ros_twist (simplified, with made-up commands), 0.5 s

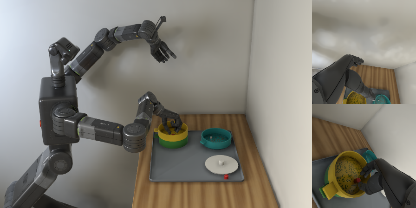R 539 -118 90, 12 -15 -98, 98 17 9, 21, tips 15 29 124, 24 65 126, 6 65 125, -10 40 64, -22 40 57. L 580 66 414, 66 -20 -73, 10 -93 34, 96, tips 15 12 123, 21 -106 124, 4 -106 125, -13 -107 122, -28 -104 102. Base. Camera 112 -1762 1055, 19 88 -43, 98 -22 -3

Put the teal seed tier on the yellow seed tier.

right_twist: {linear: {x: 0.108, y: -0.060, z: 0.050}, angular: {x: 0.28, y: -0.19, z: 0.62}}
right_gripper: {position: 0.020}
right_thumb: {thumb_x: 0.000, thumb_y: 0.002, thumb_z: 0.000}
right_index: {index_x: 0.000, index_y: 0.000, index_z: 0.000}
right_middle: {middle_x: 0.000, middle_y: 0.000, middle_z: 0.000}
right_ring: {ring_x: 0.000, ring_y: 0.000, ring_z: 0.000}
right_little: {little_x: 0.000, little_y: -0.002, little_z: 0.001}
left_twist: {linear: {x: 0.000, y: -0.001, z: 0.000}, angular: {x: 0.00, y: 0.00, z: 0.00}}
left_gripper: {position: 0.096}
left_thumb: {thumb_x: 0.000, thumb_y: 0.000, thumb_z: 0.000}
left_index: {index_x: 0.000, index_y: 0.000, index_z: 0.000}
left_middle: {middle_x: 0.000, middle_y: 0.000, middle_z: 0.000}
left_ring: {ring_x: 0.000, ring_y: 0.000, ring_z: 0.000}
left_little: {little_x: 0.000, little_y: 0.000, little_z: 0.000}
cmd_vel: {linear: {x: 0.000, y: 0.000}, angular: {z: 0.000}}
